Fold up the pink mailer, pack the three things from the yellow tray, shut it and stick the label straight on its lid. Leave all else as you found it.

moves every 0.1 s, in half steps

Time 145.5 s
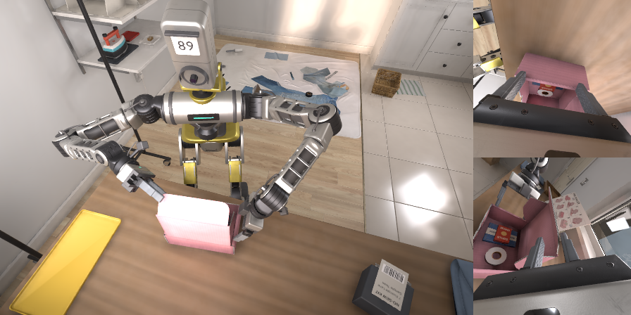C550 R447651341579528445491417445033e347662406 L500694343457590507484500401099e566626393

R465474524516508504511
R473464525529512507500
R486458518543518513514
R509460505550524520500
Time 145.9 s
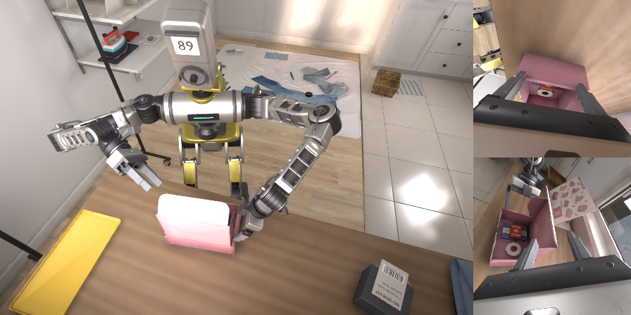C550 R442643347570547446489432427058e347656405 L500694343457590507484500401099e566626393

R533464490556528525510
R552476470555526529500
R562488455551524528504
R561498443545520525500
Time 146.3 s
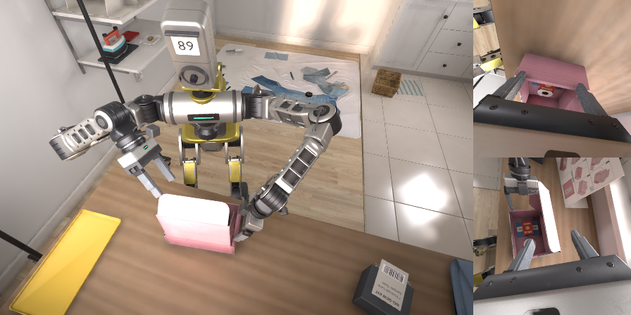C550 R454638340548578460484462409072e369640382 L500694343457590507484500401099e566626393

R558502434538518521500
R552506432528516515500
R544510437523512511500
R530508451515508508500
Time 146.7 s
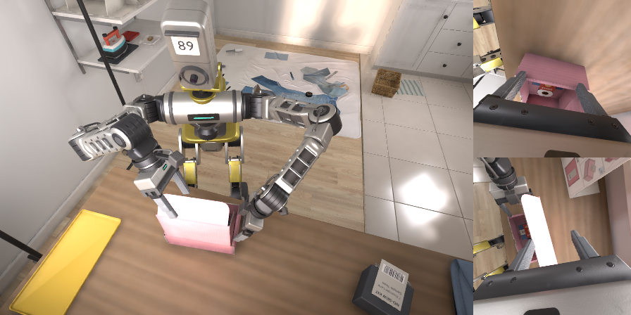C550 R464638328535590474478481404072e392630374 L500694342457590507484500401099e566626393

R518508466509506505503
R508506481
hold
hold
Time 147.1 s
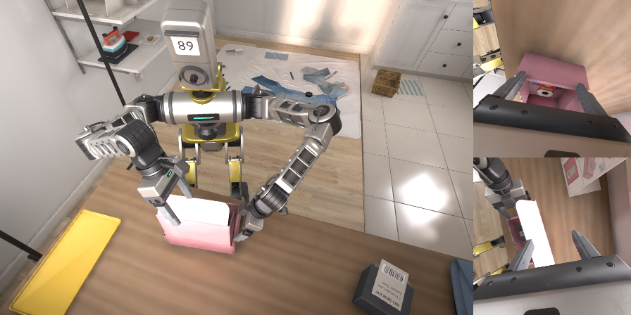C550 R466639325533591475476483404075e398628373 L500694342457590507484500401099e566626393

hold
hold
R502520502
R503536508500498500500
R503544510
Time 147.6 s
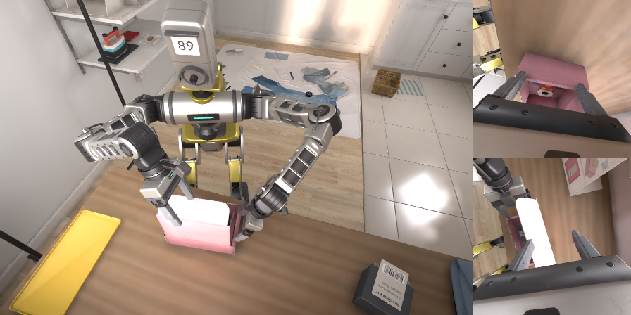C550 R466642327533591475477482404075e396631373 L500694342457590507484500401099e566626393

R503542510
R503540510502498500500
R503540510506496501500
R503546508510496503500
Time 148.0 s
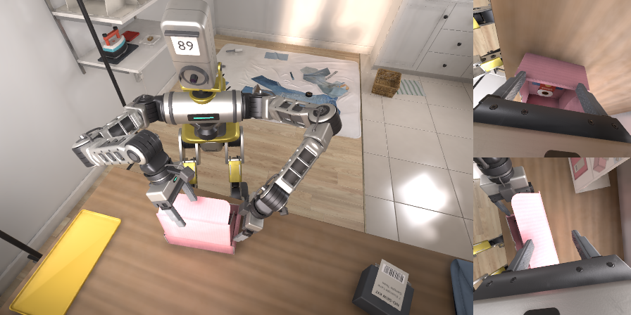C550 R467650330534591477479484404075e393636372 L500694342457590507484500401099e566626393

R504552502511498507500
R502554498507498511500
R502552498503498512491
R506546519496502514500
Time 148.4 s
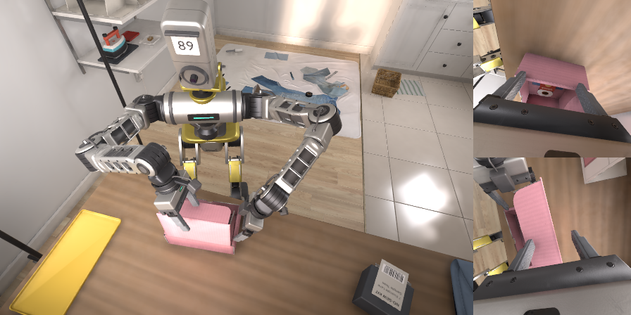C550 R467660331528594483481488403066e394639371 L500694342457590507484500401099e566626393

R507536541490504513492
R509532547489504509500
R507532543487504505492
R508532539488502503500
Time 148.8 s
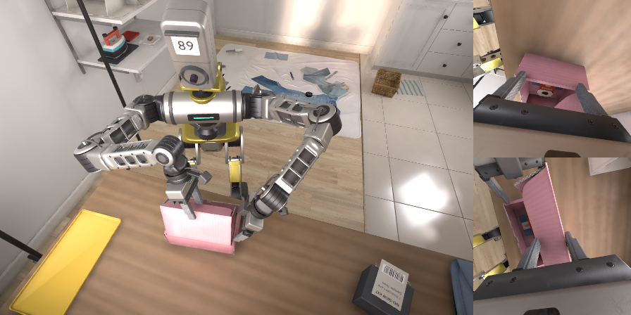C550 R469666341522594474479479405050e391641371 L500694342457590507484500401099e566626393

R508534537488502503497
R506534531490504503500
R505534525494504501496
R504536521494502501500
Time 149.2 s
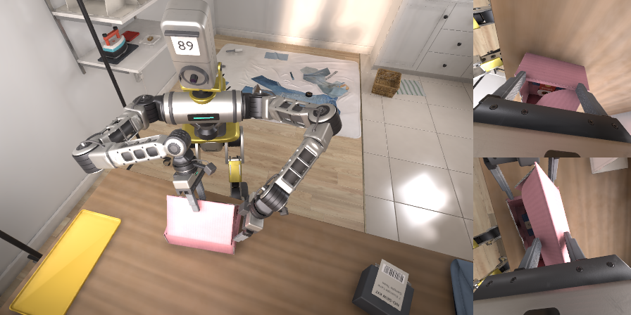C550 R470672348520592465477470407046e390642372 L500695342457590507484500401099e566626393

R504536519492502503500
R502534514490504503500e498502500
R503534510490504503500
R501534508488504503500 L502532500
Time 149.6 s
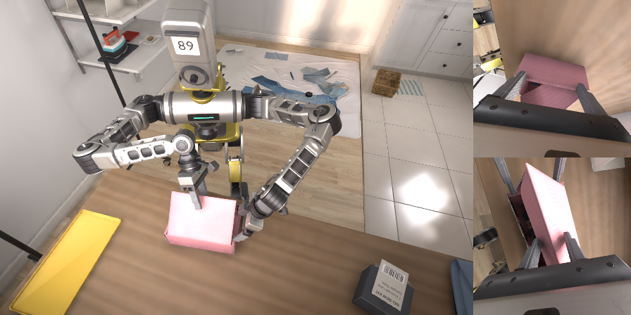C550 R470678352518589457476462411046e390643371 L500695342457590507484500401099e566626393

R501536508486504502500
R501534506485506504500
R500532502485506504500
R500532502484506502500
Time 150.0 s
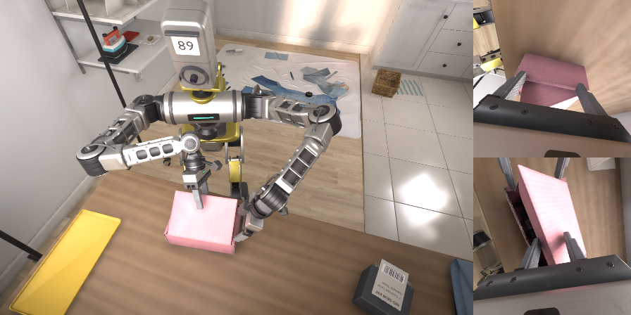C550 R471684355514583446474451417046e392644371 L500695342457590507484500401099e566626393

R500530502486504502500
R502520500500502502500
R504510498514498500500
R508504497520496498500
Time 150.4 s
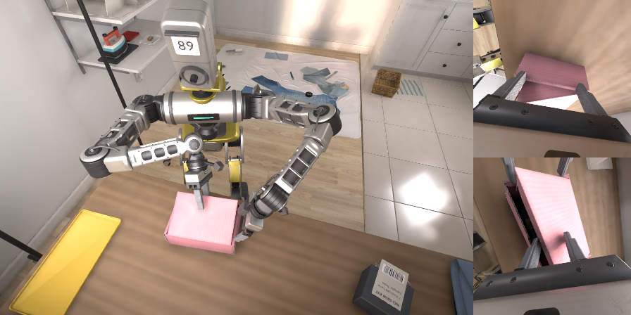C550 R471688356513582445474449418046e393646370 L500695342457590507484500401099e566626393

R510502499524496499506
R508502501530494500500
R504500502534492500517
R503502508538492502500
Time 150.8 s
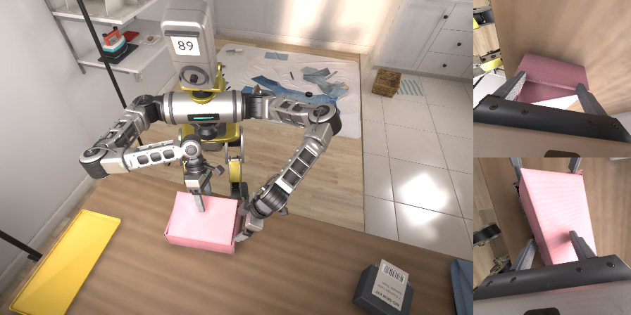C550 R472688357515592463478467408070e393647370 L500695342457590507484500401099e566626393

R504502517538492502506
R504514521532494504500
R504524517524496505500
R503532510515498508500
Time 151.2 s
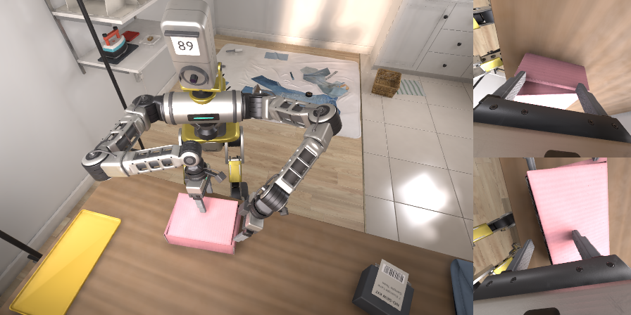C550 R473690361513598486483488402076e394649370 L500695342457590507484500401099e566626393

R502534504509498509500
R500532502505500507500
R500526500504500504500
R500516498
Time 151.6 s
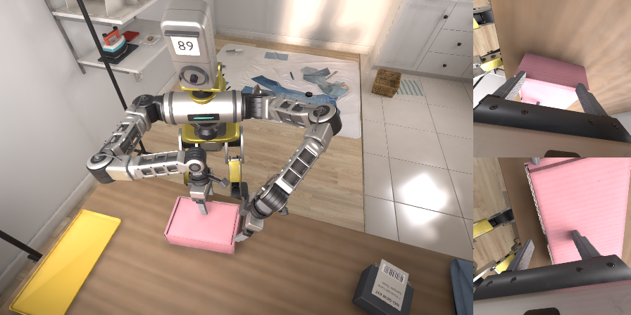C550 R473695362508599490484491402076e397651369 L500695342457590507484500401099e566626393

hold
L502532500
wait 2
R500498498 L502522500
R500486498 L502510500498502496497
